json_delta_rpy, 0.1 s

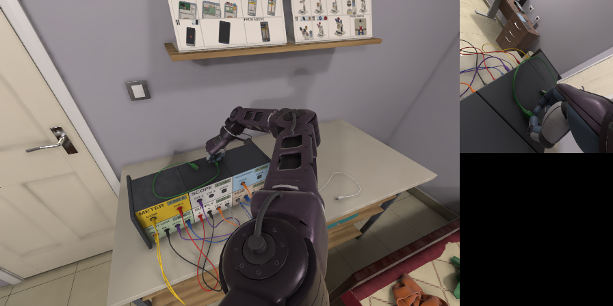R 357 -560 1014, 14 -8 -99, 62 78 3, 0, tips 15 29 91, 16 45 92, 5 38 54, -8 36 47, -19 35 43. Base. Head -66 39. Camera 84 -83 1501, 31 -71 -63, -92 -40 0

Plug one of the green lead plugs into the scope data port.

{"arm": {"position": {"x": 0.7, "y": -0.3, "z": -1.6}, "rotation": {"roll": -0.7, "pitch": 0.0, "yaw": 1.6}}}
